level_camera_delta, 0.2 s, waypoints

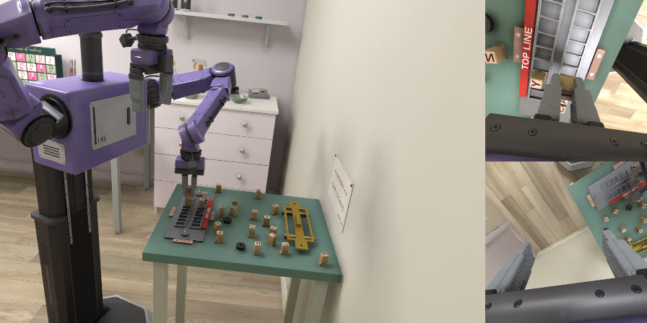R -193 213 843, 0 100 0, 40 0 92, 94. L -129 581 1118, 0 100 0, -100 0 -1, 18. Base. Camera 666, 4 38 93, 100 -10 0

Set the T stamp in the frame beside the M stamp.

R501500500 L494502503500508500482 B500500500
